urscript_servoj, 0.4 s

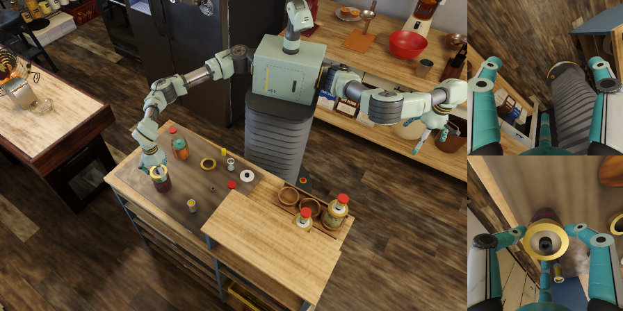R joints 78 48 -70 71 120 -121 -53, 574 -400 136, 0 0 -100, -42 91 0, 67, tips 0 -41 146, 37 20 146, -35 21 146. L joints 115 20 77 114 -82 -101 60, 163 586 281, 0 0 -100, 96 -27 0, 142, tips 0 82 147, 71 -41 147, -71 -41 147. Torso joints 383. Base. Camera 1181 175 1221, -58 -22 -79, -34 94 -1
servoj([1.3605, 0.8393, -1.2146, 1.2383, 2.0958, -2.1128, -0.9167]) # right
rq_move(134) # right
set_thumb([0.000, -0.041, 0.146]) # right
set_index([0.037, 0.020, 0.146]) # right
set_middle([-0.035, 0.021, 0.146]) # right
servoj([2.0154, 0.3566, 1.3398, 1.9820, -1.4268, -1.7683, 1.0521]) # left
rq_move(0) # left
set_thumb([0.000, 0.082, 0.147]) # left
set_index([0.071, -0.041, 0.147]) # left
set_middle([-0.071, -0.041, 0.147]) # left
set_torso([0.383])
set_base([0.000, 0.000, 0.0000])

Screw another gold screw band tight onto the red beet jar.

servoj([1.4152, 0.8548, -1.3381, 1.2451, 2.1054, -2.0157, -0.1966]) # right
rq_move(161) # right
set_thumb([0.000, -0.012, 0.135]) # right
set_index([0.001, -0.002, 0.130]) # right
set_middle([-0.001, -0.001, 0.130]) # right
servoj([2.0153, 0.3558, 1.3400, 1.9820, -1.4270, -1.7684, 1.0532]) # left
set_base([0.000, 0.000, -0.0005])
